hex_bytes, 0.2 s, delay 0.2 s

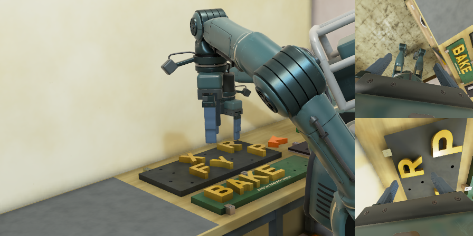R 138 539 1736, -2 100 0, 66 1 -75, 86. L 57 310 1038, 0 100 0, 14 0 99, 110. Base. Camera 604, -1 26 96, 100 5 0

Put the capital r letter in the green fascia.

8047F9815800800800376800800800800800800000800800800
